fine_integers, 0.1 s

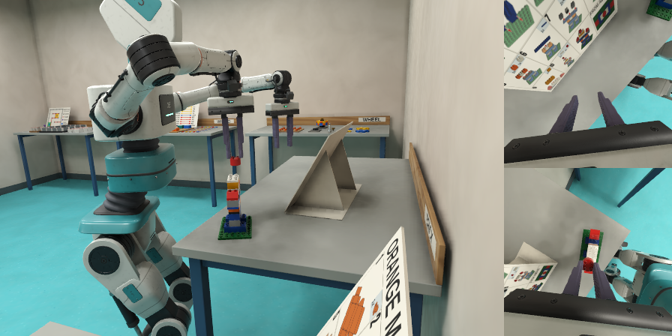R 372 -188 229, 1 1 -100, -100 0 -1, 25. L 550 200 188, 0 0 -100, -91 -41 0, 48. Base. Camera 424 -1183 411, 0 97 -22, 100 -1 -5
37169,-18826,22873,-22088,22097,-45,2456,55028,20023,18799,-26351,17096,31,4847,0,0,0

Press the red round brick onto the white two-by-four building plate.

36284,-19924,21265,-22283,22127,-48,0,55056,20037,18797,-26342,17093,30,4847,14,4,4
